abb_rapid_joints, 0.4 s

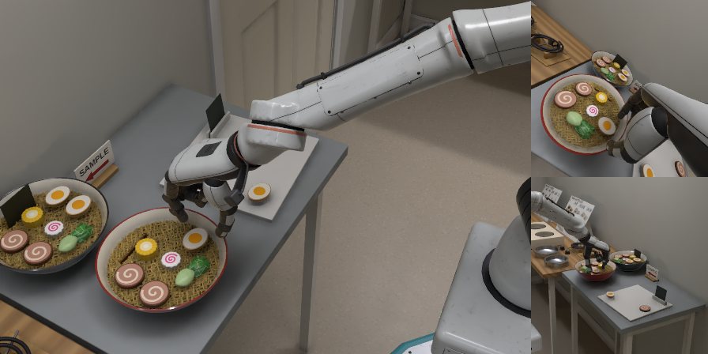R joints -23 8 113 -41 31 40, 620 204 105, 2 0 -100, 100 0 2, 35, tips 21 28 176, 21 106 178, 9 62 104, -14 57 90, -31 57 82. Torso joints 465. Camera 176 836 955, 32 -64 -70, -90 -44 -1
MoveAbsJ [-23.3,7.6,113.4,-40.6,30.9,40.5], vmax, fine, tool0;
g_MoveTo 34.9;
Set_thumb [21.0,27.8,176.5];
Set_index [21.3,106.1,178.3];
Set_middle [8.6,61.9,103.9];
Set_ring [-13.9,57.1,89.5];
Set_little [-31.1,56.6,82.1];
Set_torso [465.2];

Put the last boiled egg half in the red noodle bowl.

MoveAbsJ [-12.8,2.9,117.8,-10.4,24.6,-0.2], vmax, fine, tool0;
g_MoveTo 34.7;
Set_thumb [21.1,27.5,176.5];
Set_index [21.1,105.6,178.2];
Set_middle [8.6,61.9,105.6];
Set_ring [-13.9,57.1,93.6];
Set_little [-30.3,55.2,84.7];
